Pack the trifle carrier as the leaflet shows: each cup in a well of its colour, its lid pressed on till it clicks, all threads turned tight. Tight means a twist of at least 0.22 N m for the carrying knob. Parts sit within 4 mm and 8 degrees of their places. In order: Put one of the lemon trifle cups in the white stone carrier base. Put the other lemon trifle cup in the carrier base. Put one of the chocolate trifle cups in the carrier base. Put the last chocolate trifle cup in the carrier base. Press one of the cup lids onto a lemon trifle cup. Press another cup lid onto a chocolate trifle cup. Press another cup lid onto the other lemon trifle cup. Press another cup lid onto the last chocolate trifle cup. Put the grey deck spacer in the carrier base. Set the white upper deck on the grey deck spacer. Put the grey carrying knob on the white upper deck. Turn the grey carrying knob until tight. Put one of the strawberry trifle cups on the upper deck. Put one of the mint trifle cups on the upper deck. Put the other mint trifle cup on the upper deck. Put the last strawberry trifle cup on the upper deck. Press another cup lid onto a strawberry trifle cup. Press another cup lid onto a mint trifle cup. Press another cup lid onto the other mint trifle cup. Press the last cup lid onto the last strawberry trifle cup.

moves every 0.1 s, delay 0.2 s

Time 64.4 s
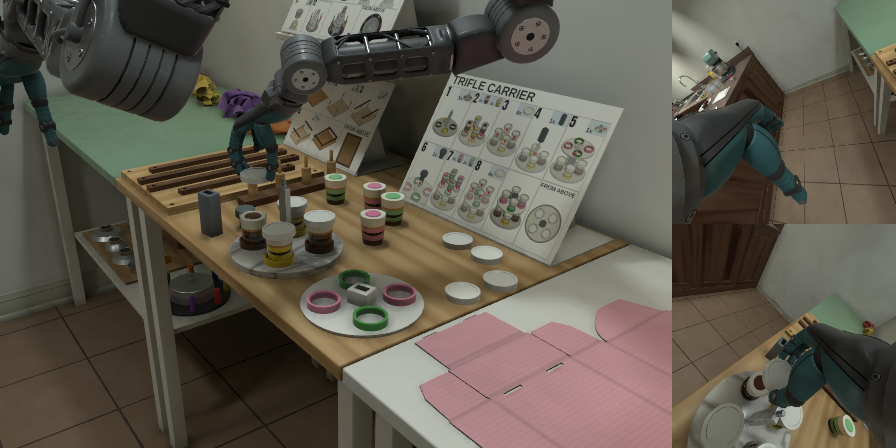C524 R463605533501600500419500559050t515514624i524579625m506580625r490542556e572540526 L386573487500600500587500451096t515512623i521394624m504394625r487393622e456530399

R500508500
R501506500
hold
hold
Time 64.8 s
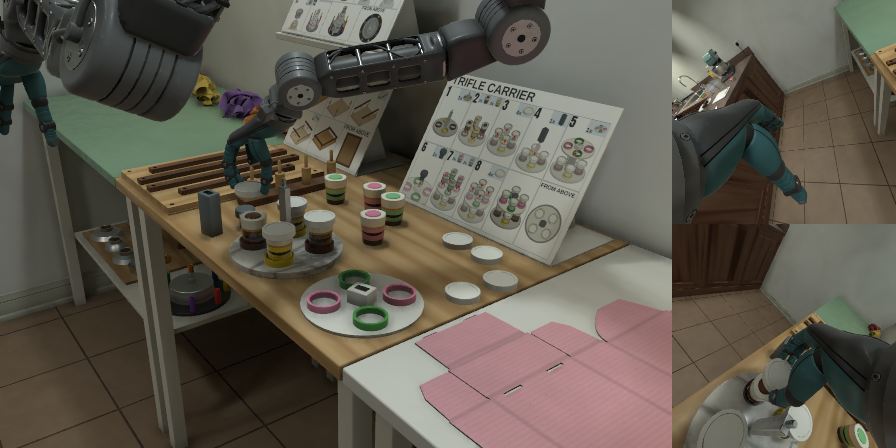C524 R461610533500600500418500558050t515514624i524579625m506580625r490542556e571540525 L386573487501600500587500451096t515512623i521394624m504394625r487393622e456530399

hold
R501509500
R501518499499500499500
R501523498
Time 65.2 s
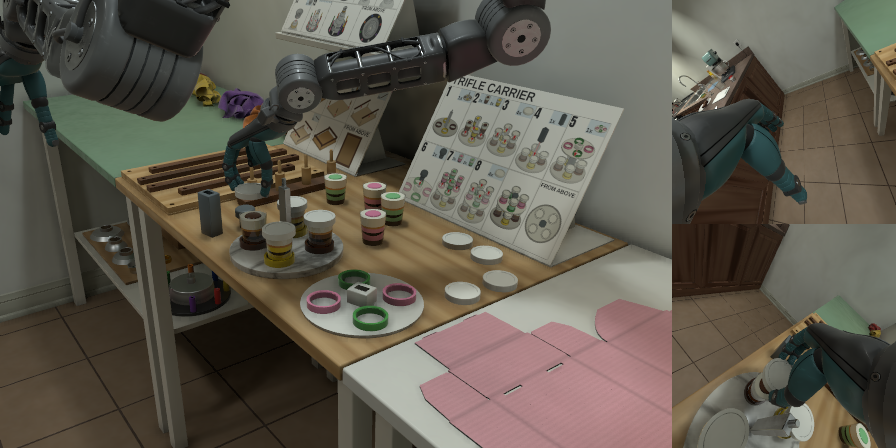C524 R462611533500600501418500558050t515514624i524579625m506580625r490542556e570540524 L386573487501600500587500451096t515512623i521394624m504394625r487393622e456530399

R499520499
R500517500
R501513500
R501509500
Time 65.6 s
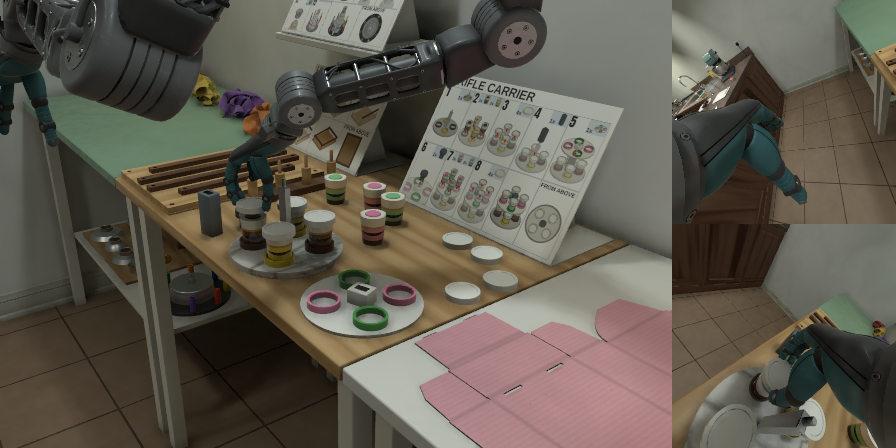C524 R462619533501600499419501558050t515514624i524579625m506580625r490542556e568541523 L386573487500600500587500451096t515512623i521394624m504394625r487393622e456530399

R500507499
R500506500
R502507500
R503508500
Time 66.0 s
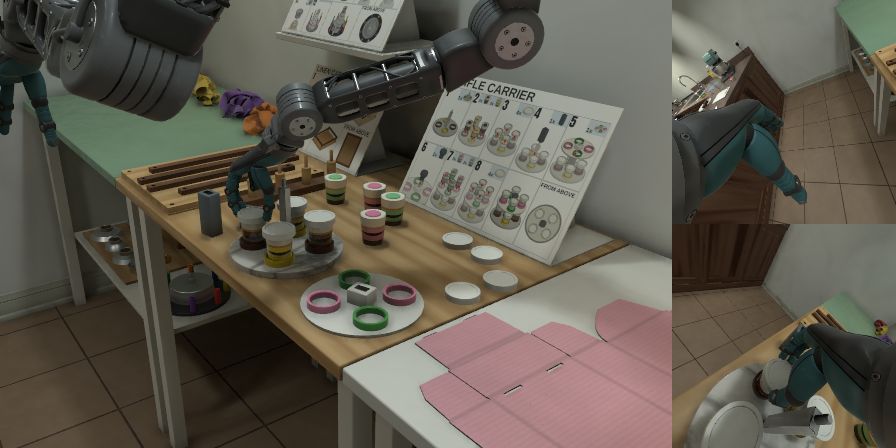C524 R462622533501600500419501558050t515514624i524579625m506580625r490542556e567541522 L386573487500600500587500451096t515512623i521394624m504394625r487393622e456530399

R503509499
R503509499
hold
hold
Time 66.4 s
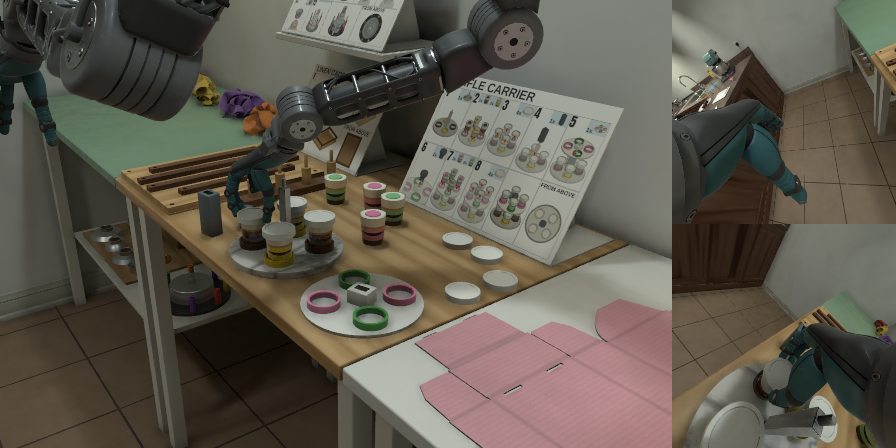C524 R462623533500600500418500558050t515514624i524579625m506579625r490542556e567541521 L386573488500600500587500451096t515512623i521394624m504394625r487393622e456530399

R503506499t501514498i499494499m500494499
R502504499t501500500i500500501m500500501
R502502500t500498500i500502500m500502500
R501501500t500496500i500504500m500504500
R500499500t500491500i500508500m500509500r500499502
R499497500t500493500i500508500m500509500r500499505
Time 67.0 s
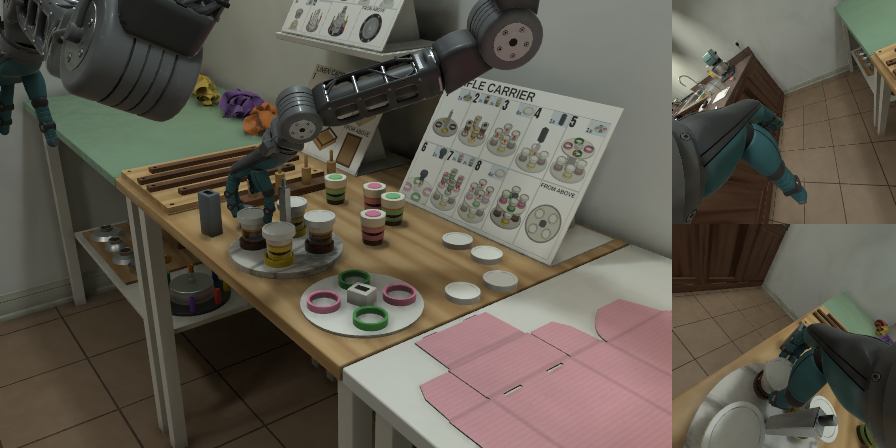C524 R462623533501600500419501558055t514511624i524582625m506582625r490542556e567541521 L386573487501600500587499451096t515512623i521394624m504394625r487393622e456530399

R497490502i500504500m500504500r500498506e500498506
R493483507500501500500t501500500r500499506e498497508
R483479515500503501500r500500505e489498508
R473480522500505500500r500500503e478498507
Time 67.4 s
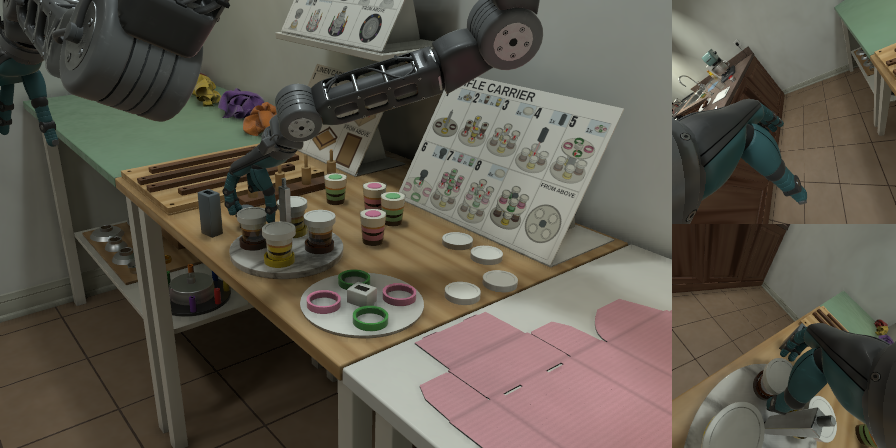C524 R461621533501600500419501558069t514505624i524588625m506590625r490540562e567541523 L386573487501600500587500451096t515512623i521394624m504394625r487393622e456530399

R467485528500506500500e468497506
R464490530500506500500e462495505
R466496529500505500500e462494504
R469498526501505500500e464493504
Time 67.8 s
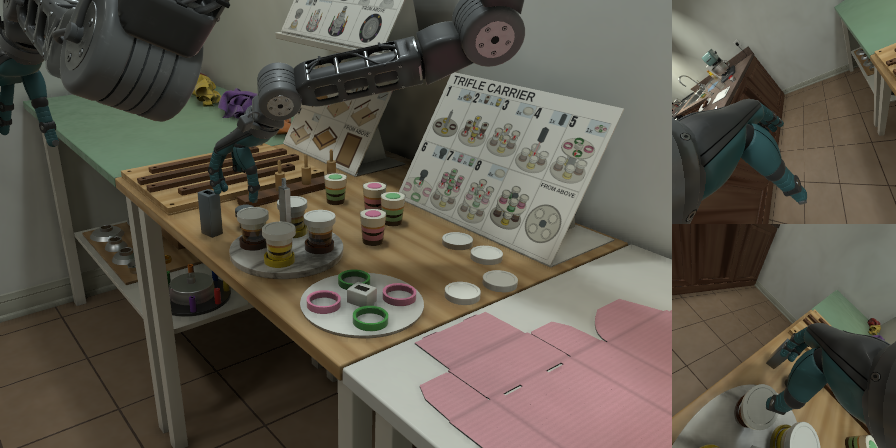C524 R449613544501600499424501564068t515505624i524588625m506589625r490540566e555540526 L386573487500600500587500451096t515512623i521394624m504394625r487393622e456529399

R478500519
R485500512500502500500
R493501506
R497500503
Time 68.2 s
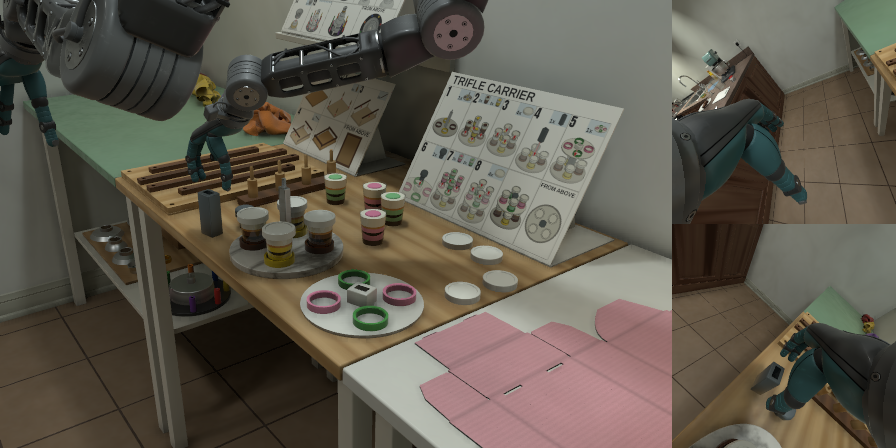C524 R439613552501600500427501568068t515505624i524588625m506589625r490540566e543537527 L386573487500600500587500451096t515512623i521394624m504394625r487393622e456530399

hold
hold
hold
hold
hold
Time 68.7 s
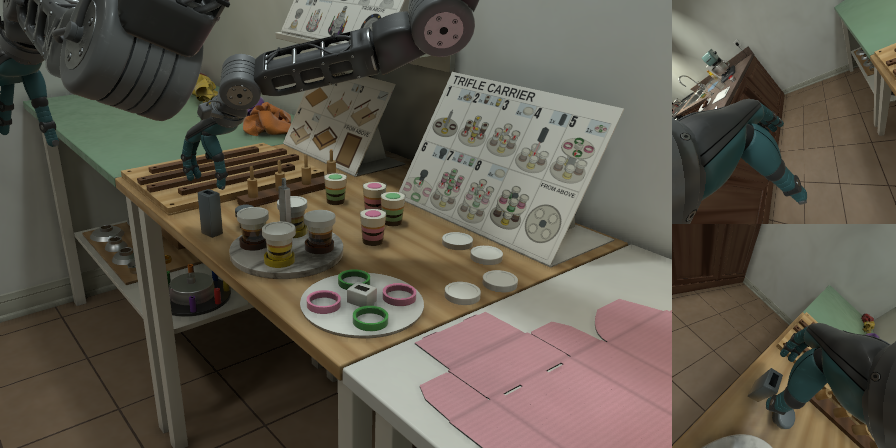C524 R438613553501600499427501568068t515505624i524588625m506589625r490540566e542537527 L386573487501600500587500451096t515512623i521394624m504394625r487393622e456530399

hold
R500509500t500505500i499494500m500495500
R500518501
R500521500t500505500i500495500m500495500
R499518500t500505500i500495500m500495500
R499512500i500495500m500495500
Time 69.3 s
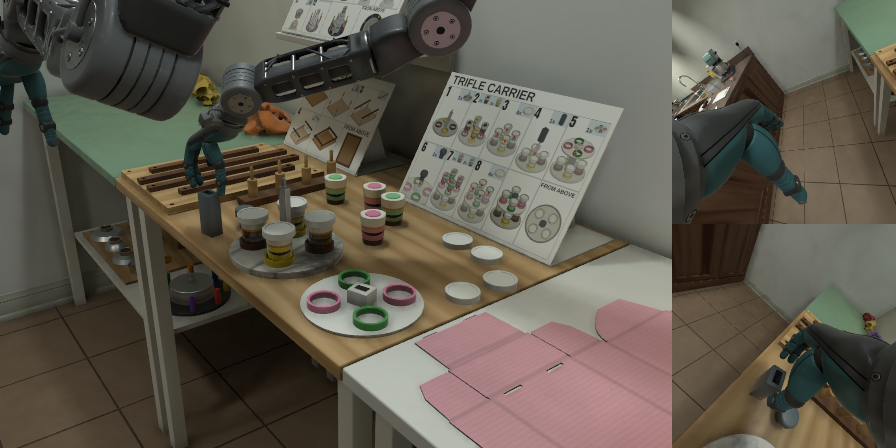C524 R438619554501600499427501568057t515510624i524582625m506583625r490540566e540536526 L386573487500600500587500451096t515512623i521394624m504394625r487393622e456530399

R500506500t500504500i500495500m500495500
R500502500t500504500i500495500m500495500
Rt500504500i500495500m500495500
Rt500504500i500495500m500495500
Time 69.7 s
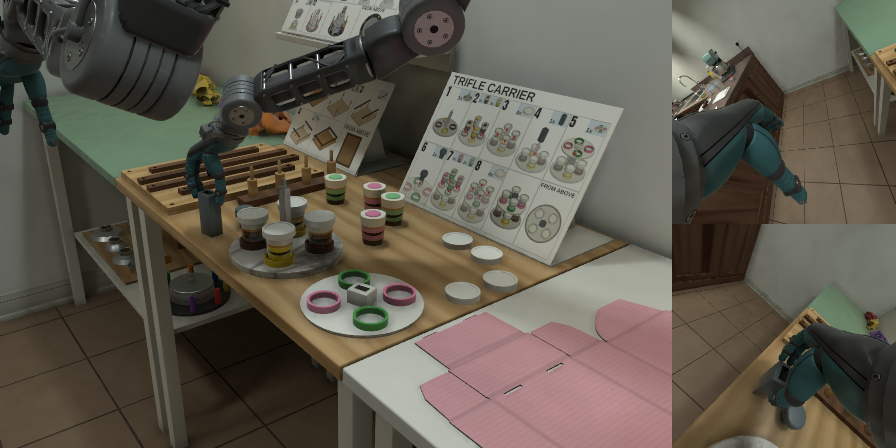C524 R438622554501600499427501568047t515515624i524576625m506578625r490540566e538536525 L386573487501600500587500451096t515512623i521394624m504394625r487393622e456530399

Rt499504500i500495500m500495500
Rt499504500i500495500m500496500
Rt500504500i500495500m500496500
Rt500504500i500495500m500496500
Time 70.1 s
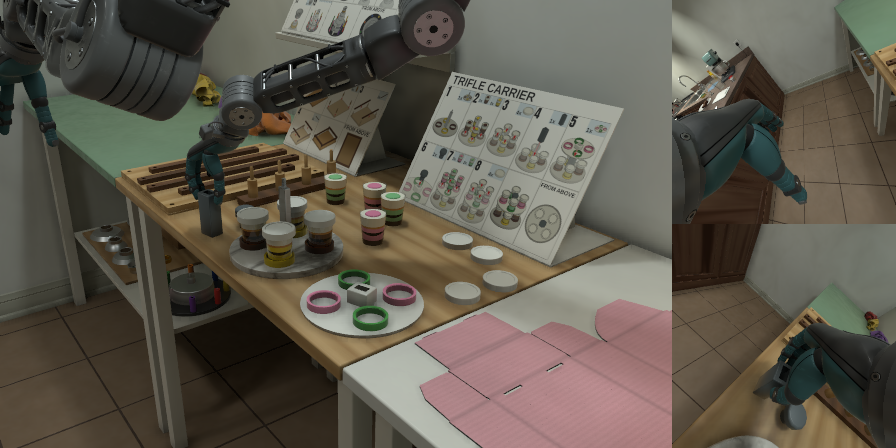C524 R438622554501600499427501568036t515520624i524570625m506571625r490540566e538536525 L386573487501600500587500451096t515512623i521394624m504394625r487393622e456530399

Rt500499500i500501500m500496500
Rt500502500i500499500m501500500
Rt501513497i499494498m500496498r500500499
Rt502524494i499488497m499491497r500500497
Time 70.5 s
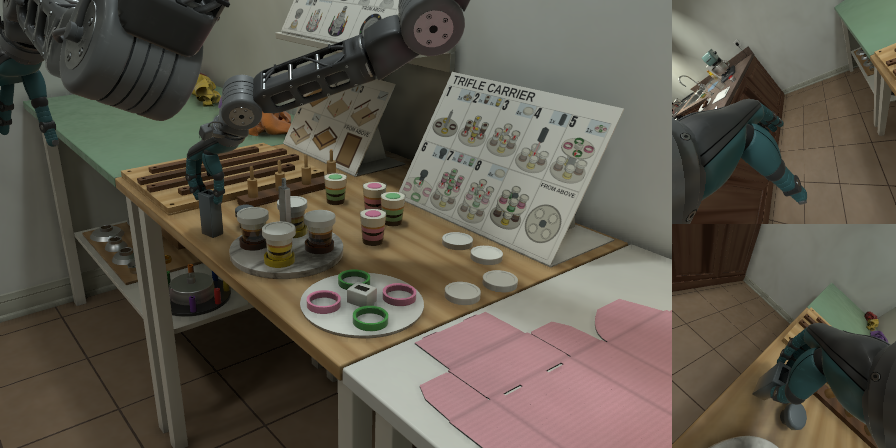C524 R438622554501600499427501568034t515519625i524569626m506569625r490540566e538536525 L386573487501600500587500451096t515512623i521394624m504394625r487393622e456530399

R501499500500501500500t503530491i498485496m499487495
R502491499t503528492r500500497
R505481497500501500500t503528491i498484495m500487495r500500497
R509469495501502500500
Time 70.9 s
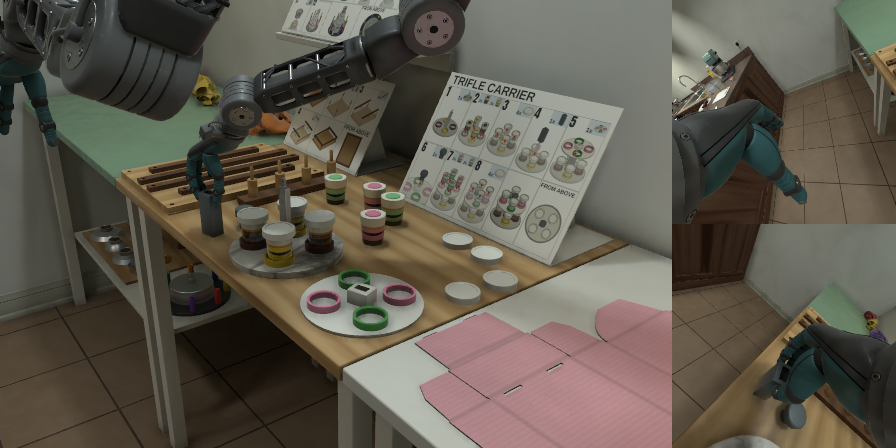C524 R438621553501600499428501569030t515523624i524568625m506568625r490540562e539536525 L386573487501600500587500451096t515512623i521394624m504394625r487393622e456530399

R514461493500503500500m499487495r500500497
R517455491500503500500
R519453491500504500500r500501497e528503505
R520453489500504500500
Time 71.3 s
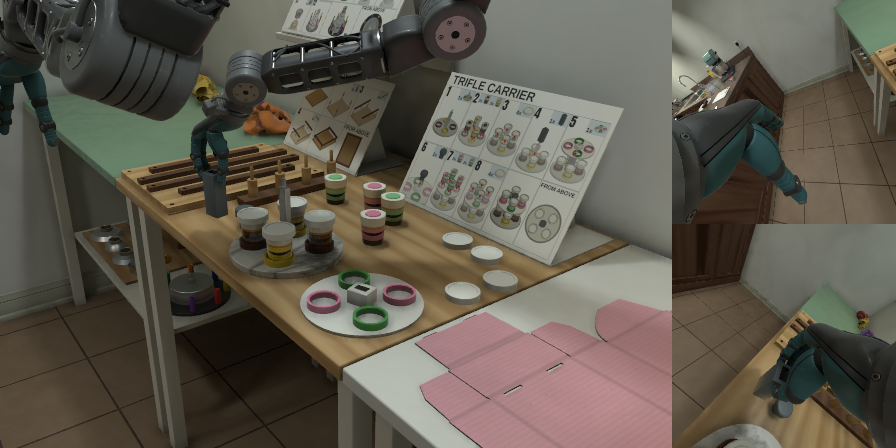C524 R444603550500600500430500572030t515523624i524568625m506568625r490540558e550539526 L386573487501600500587499451096t515512623i521394624m504394625r487393622e456530399

R521454488500504500500
R524456486500504499500r500501499
R528461484500504499500
R536474480500503499500
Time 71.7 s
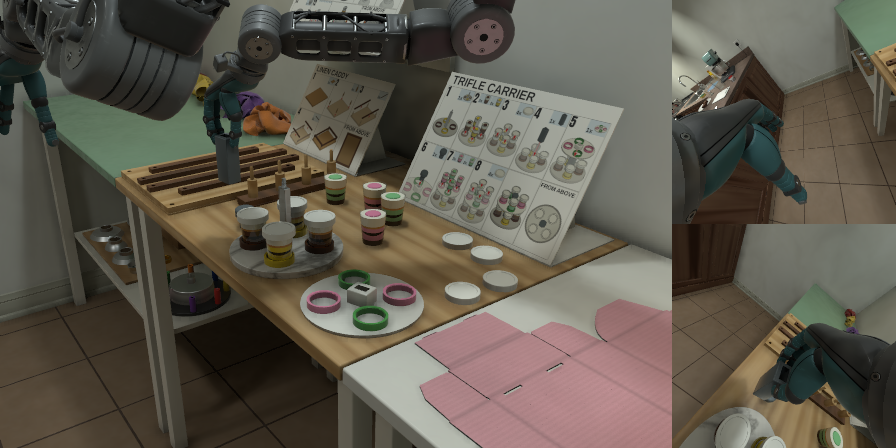C524 R452587545500600500434500575030t515523624i524568625m506568625r490541557e560540527 L386573487501600500587499451096t515512623i521394624m504394625r487393622e456530399

R542488476500503500500r500501499e537500494
R542497476500504500500
R538499478
R529500483499502499500
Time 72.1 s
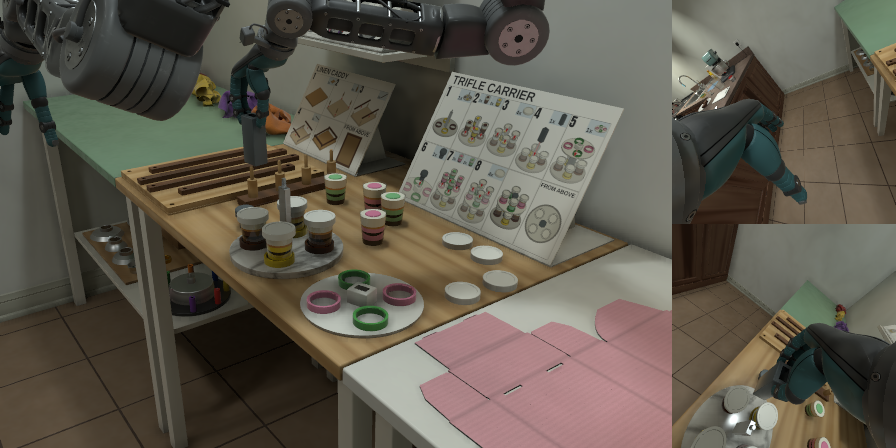C524 R470580535500600500438500579030t515523624i524568625m506568625r490543555e575540524 L386573487501600500587499451096t515512623i521394624m504394625r487393622e456530399

R521500489500502499500
R510502495
R504505498
R500505500
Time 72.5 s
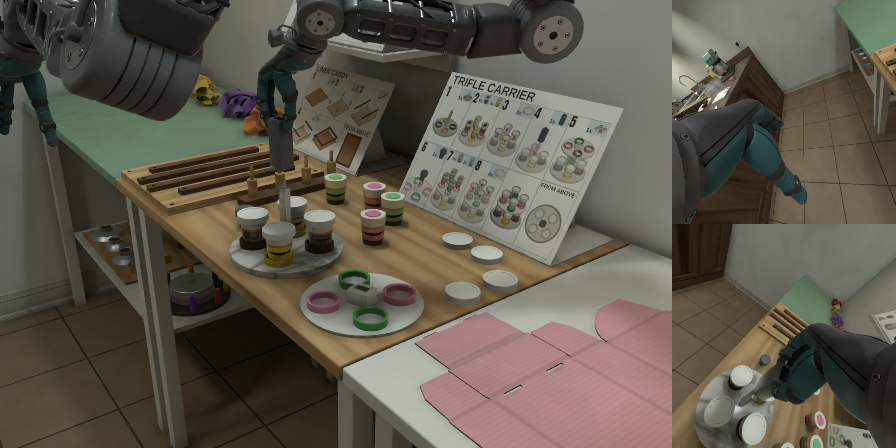C524 R477580531500600500440500580030t515523624i524568625m506568625r490543555e583539521 L386573487501600500587499451096t515512623i521394624m504394625r487393622e456530399

R499503500
hold
R500501500
hold
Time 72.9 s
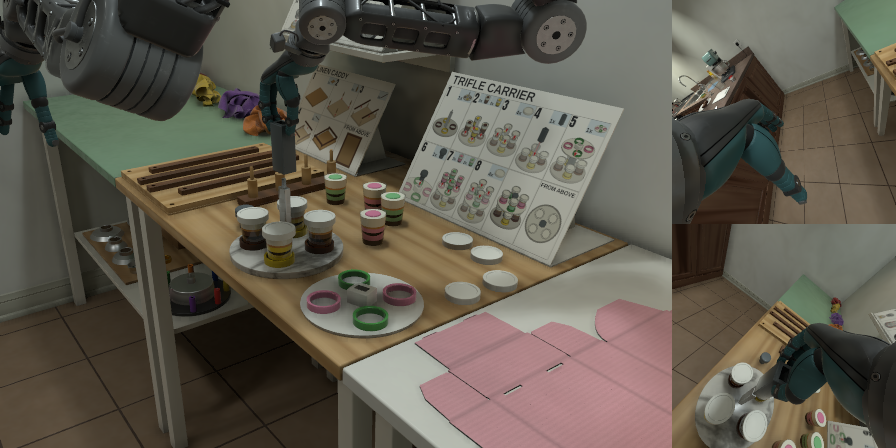C524 R477582531501600500440500580030t515523624i524568625m506568625r490543555e583539521 L386573487501600500587500451096t515512623i521394624m504394625r487393622e456530399

R500500500
hold
hold
hold
R499499500
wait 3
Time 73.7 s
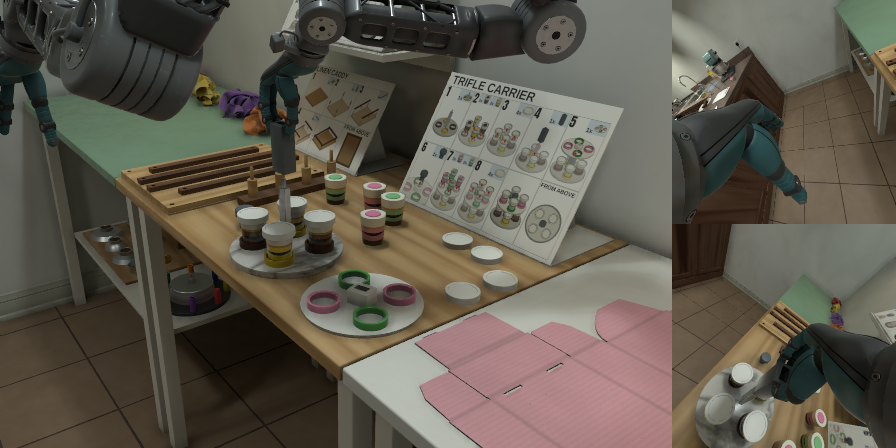C524 R477582531501600500440500580030t515523624i524568625m506568625r490543555e583539521 L386573487501600500587499451096t515512623i521394624m504394625r487393622e456530399

R499505500
R499511499499499500500
R499514499
R500514500
R500514500
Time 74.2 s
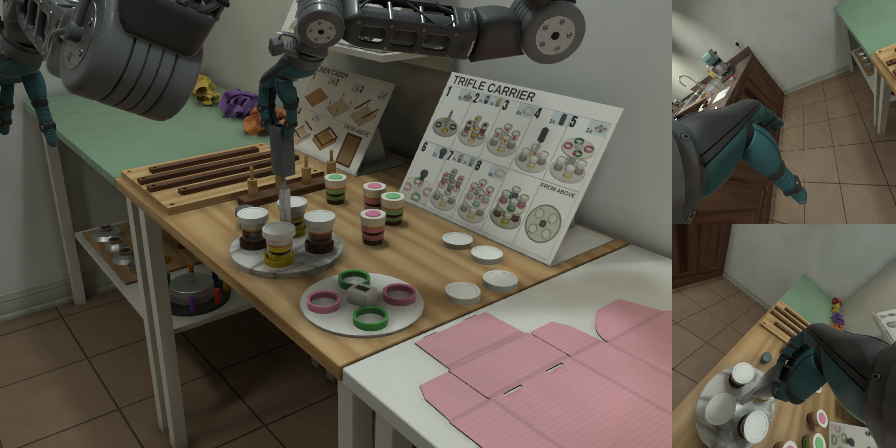C524 R476585531501600499439501579030t515523624i524568625m506568625r490543555e583539520 L386573487501600500587499451096t515512623i521394624m504394625r487393622e456530399

R500513500
R500508499
hold
hold
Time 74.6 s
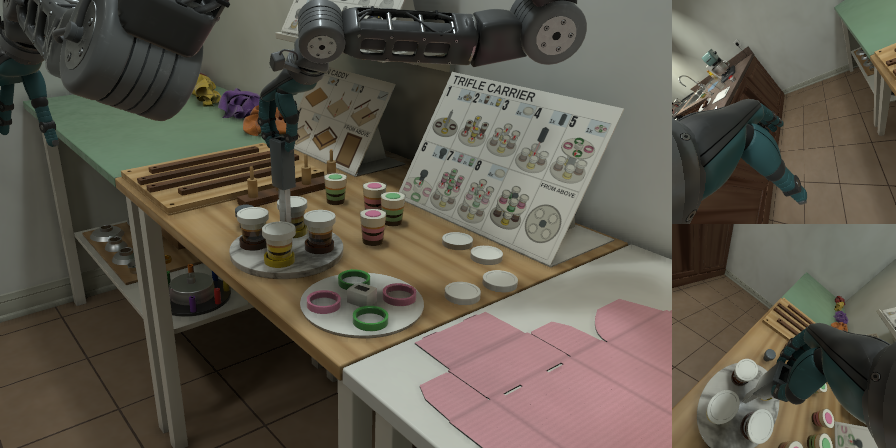C524 R476590531501600499439501579030t515523624i524568625m506568625r490543555e583539520 L386573487501600500587500451096t515512623i521394624m504394625r487393622e456530399

hold
hold
hold
R500501500
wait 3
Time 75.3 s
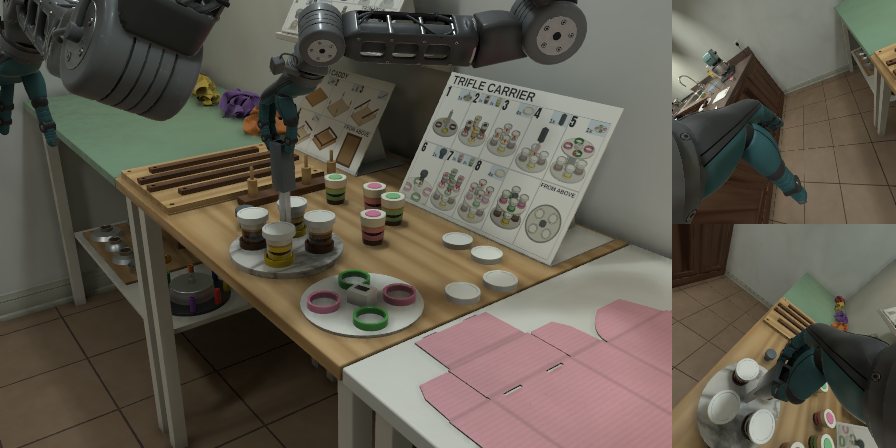C524 R476590531501600499439501579030t515523624i524568625m506568625r490543555e583539520 L386573487501600500587500451096t515512623i521394624m504394625r487393622e456530399

R500507500
R501516500e500500502
R501528500e499500501
R500536500
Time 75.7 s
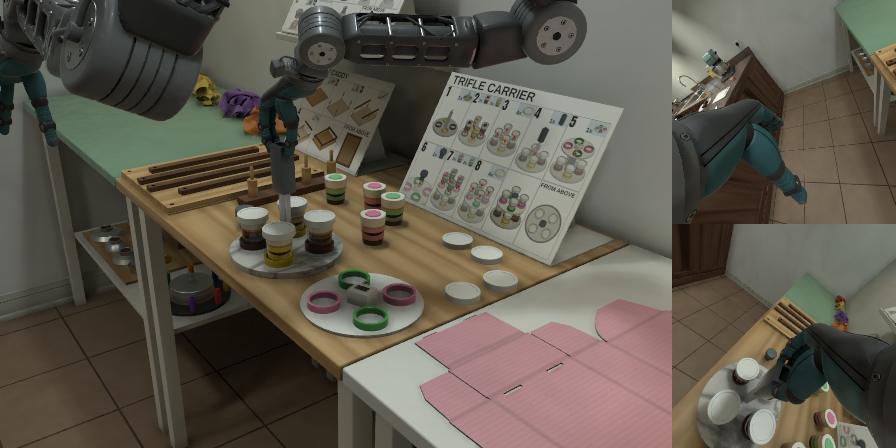C524 R476595531501600500439501579030t515523624i524568625m506568625r490543555e583539520 L386573487501600500587499451096t515512623i521394624m504394625r487393622e456530399

R500541499
R500540499
R500535499
R500528499
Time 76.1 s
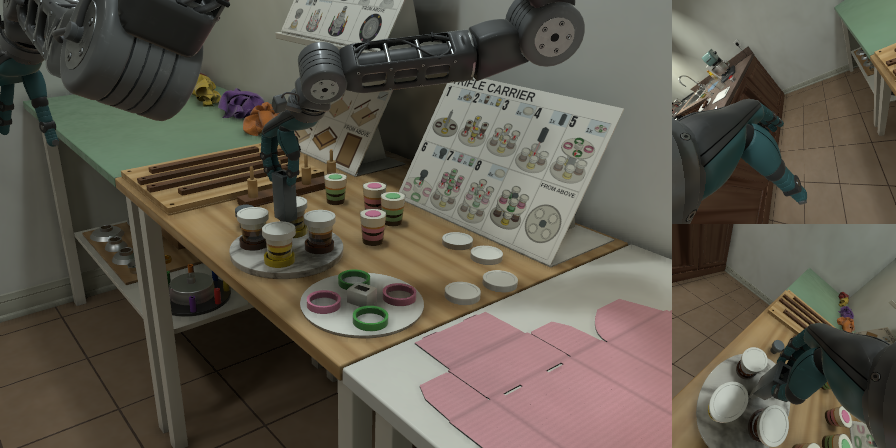C524 R477609531501600500439501580030t515523624i524568625m506568625r490543555e581540518 L386573487500600500587500451096t515512623i521394624m504394625r487393622e456530399

R500520499
R500514499
R500508499
hold
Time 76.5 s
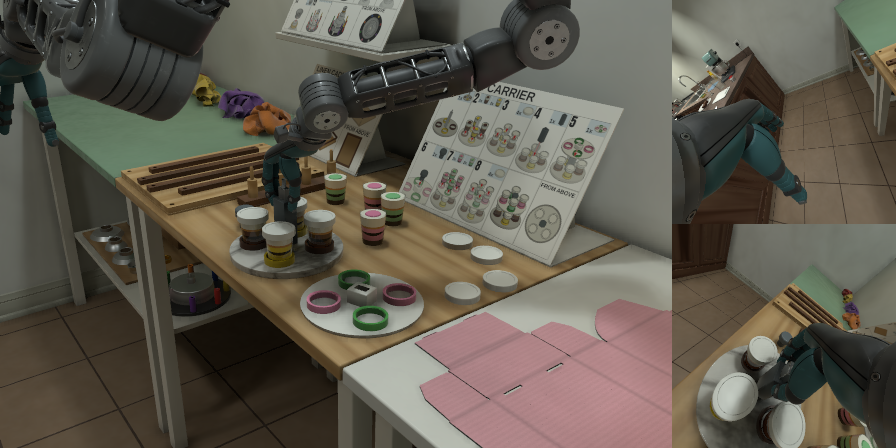C524 R477618531501600500439501579030t515523624i524568625m506568625r490543555e579541516 L386573487500600500587500451096t515512623i521394624m504394625r487393622e456530399

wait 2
Rt501515497i499492498m500493498
R500499499t500499500i500499500m500499500
Rt500498500i500502500m500502500
Rt500496500i500504500m500504500
Rt500491500i500511500m500510500r500499503
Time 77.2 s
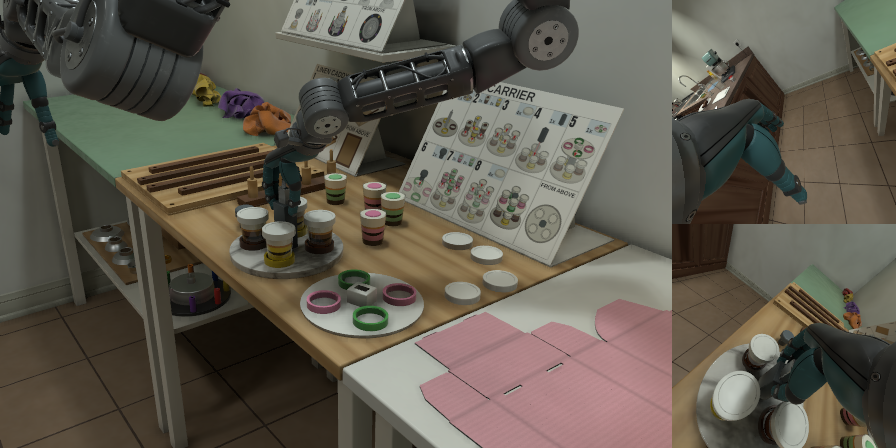C524 R477618531501600500439501579034t514521624i524569626m506570625r490543555e579541516 L386573487501600500587500451096t515512623i521394624m504394625r487393622e456530399

R500498499t500490500i500514500m500513500r500498506
R499489499501499500500t500493500i500509500m500509500r500498507
R498478496t501498500m500503500r500499506e505498506
R495468487500497500500r500500504
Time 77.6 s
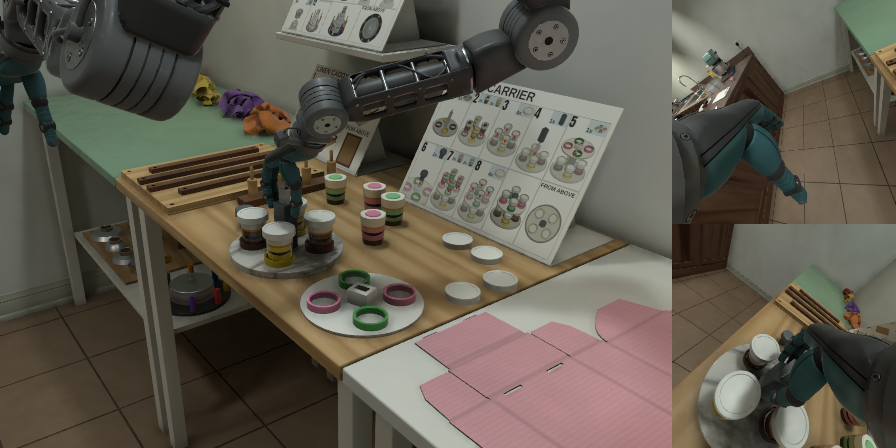C524 R477618531501600499439501579054t514512624i524582626m506581625r490541560e579541516 L386573487501600500587500451096t515512623i521394624m504394625r487393622e456530399

R495464477500495500500r500500503
R502468465500494500500
R511477458500494500500
R521487455500495500500
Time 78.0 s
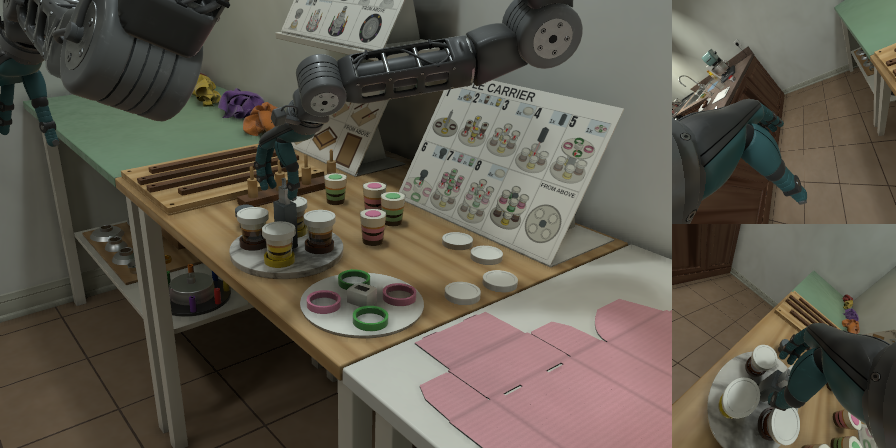C524 R475604522500600500434500575056t515511624i524583626m506582625r490540566e582541516 L386573487501600500587500451096t515512623i521394624m504394625r487393622e456530399

R527494455500495500500
R531503457500494500500e525493491
R533511460500494500500e524492494
R533520464500494499500e522492495
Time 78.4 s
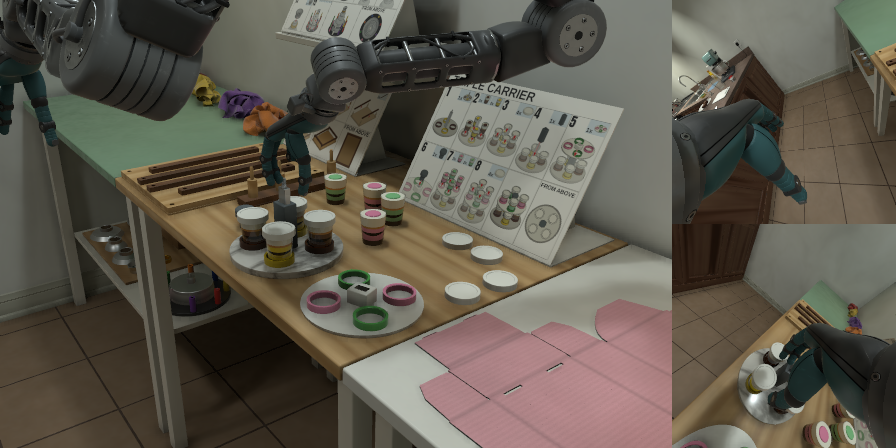C524 R484600506500600500429500571056t515511624i524583626m506582625r490540566e591539511 L386573487501600500587499451096t515512623i521394624m504394625r487393622e456530399

R533526467499494499500
R532533473499494500500
R532537477500495500500
R529538481500495500500
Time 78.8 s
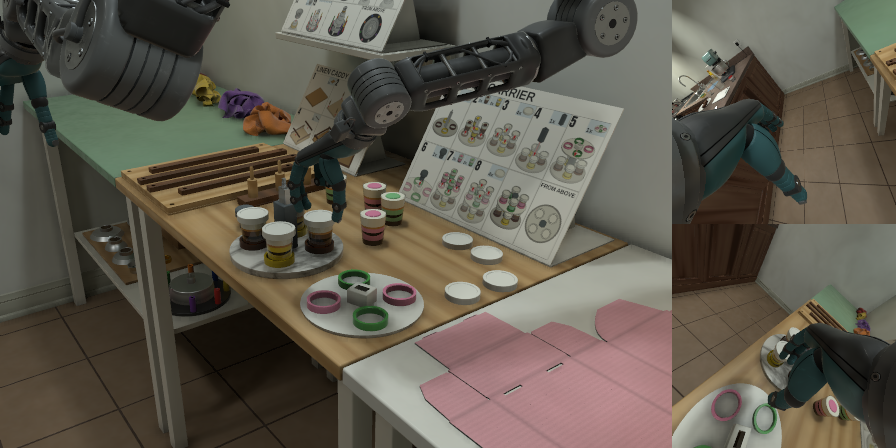C524 R499611491501600500423501564056t515511624i524583626m506582625r490540566e599536508 L386573487501600500587499451096t515512623i521394624m504394625r487393622e456530399

R525535485500495500500
R519528490500496500500
R513520492499497500500
R506511496
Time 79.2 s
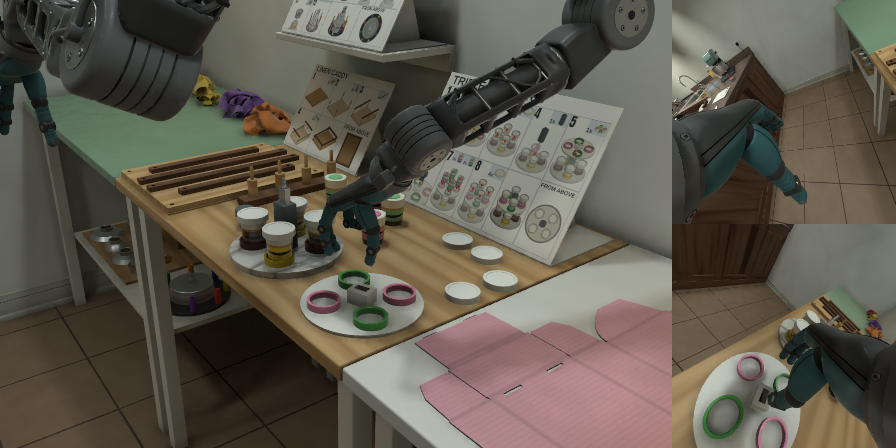C524 R509625484501600501419500559056t515511624i524583626m506582625r490540566e602534506 L386573487501600500587499451096t515512623i521394624m504394625r487393622e456530399

hold
hold
hold
hold
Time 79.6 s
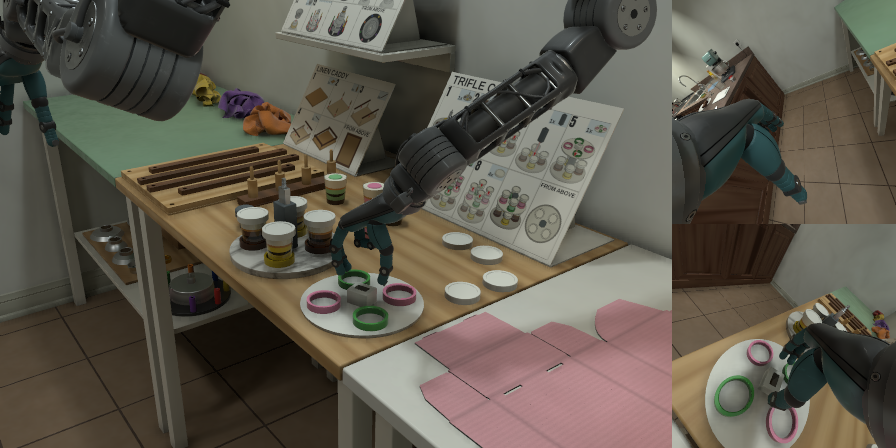C524 R511628483501600500418501557056t515511624i524583626m506582625r490540566e602534506 L386573487501600500587500451096t515512623i521394624m504394625r487393622e456530399

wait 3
R499509501t500505500i500495500m500495500
R499518501e490505500
R499522501t500505500i500495500m500495500
R499519501t500504500i500495500m500495500
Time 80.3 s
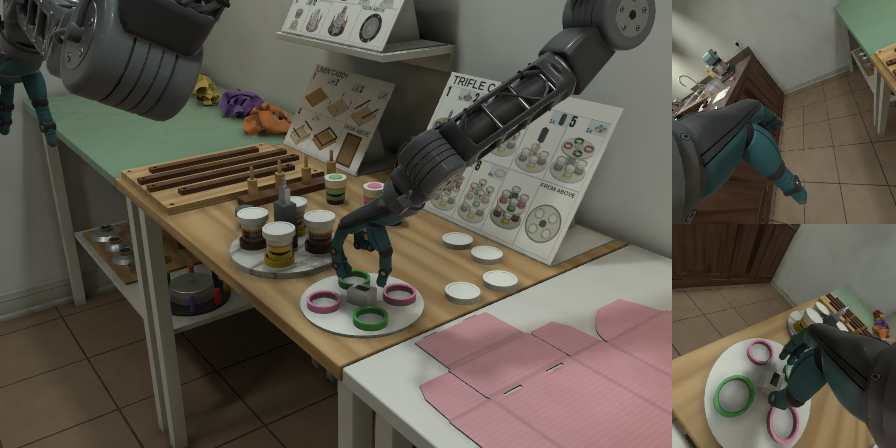C524 R510631484501600500418501558049t515515624i524579626m506578625r490540566e600535506 L386573487501600500587500451096t515512623i521394624m504394625r487393622e456530399

R500513500t500504500i500494500m500495500
R500506500t500504500i500494500m500495500
Rt500504500i500494500m500495500
R500501500t499504500i500494500m500495500
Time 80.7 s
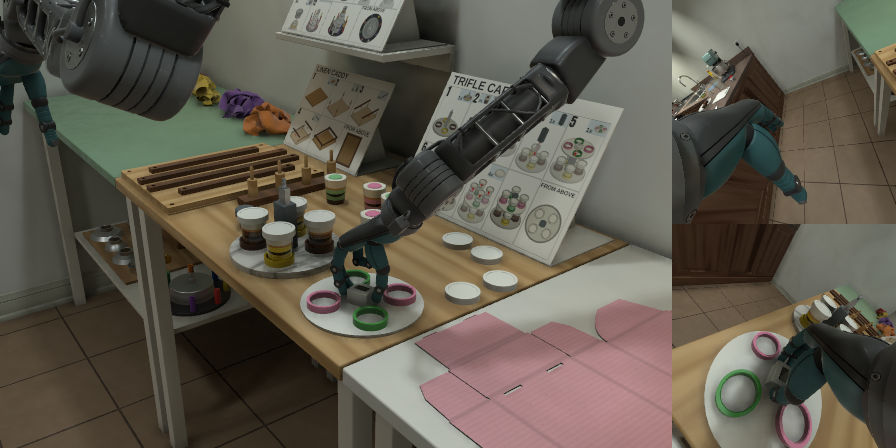C524 R510637484501600500418501558038t516519624i524572626m506572625r490540566e597537505 L386573487500600500587500451096t515512623i521394624m504394625r487393622e456530399

Rt499501500i500498500m500499500
Rt501514497i499493498m500495498r500500499
Rt502528492i498487496m500489496r500500497
Rt504536487i498482494m499484493
Rt503534488m499485494r500500497
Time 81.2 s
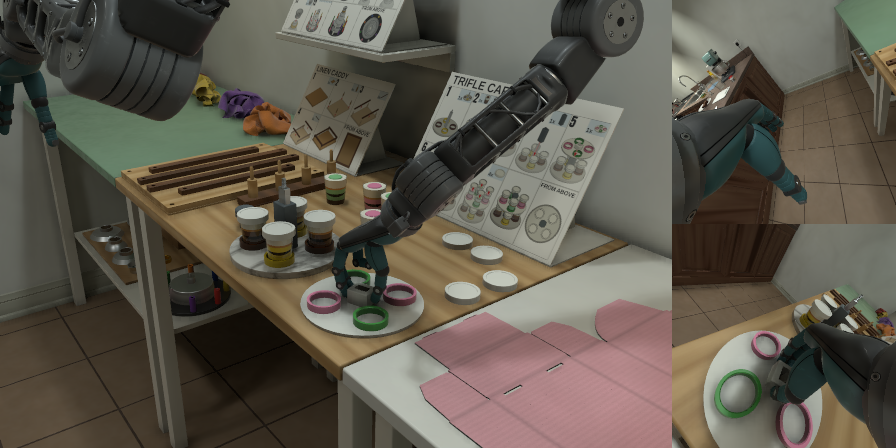C524 R510637484501600500418501558032t515522624i524569626m506570625r490541564e597537505 L386573487501600500587499451096t515512623i521394624m504394625r487393622e456530399

R500498500t503535488i498481494m499483494r500500497
R498489503501501500500m500483494
R495478508501502500500t504535487r500500497
R489465514500504500500
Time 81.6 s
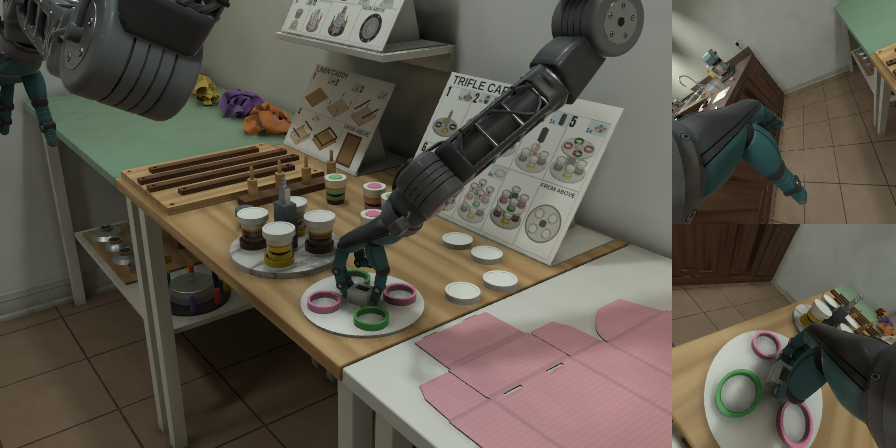C524 R510636484501600500418501558032t515522624i524569625m506569625r490541561e597536505 L386573487501600500587499451096t515512623i521394624m504394625r487393622e456530399

R486456520500505500500r500501497
R483450523500506500500e507495514
R483450525500506500500
R480450527500506500500r500501499
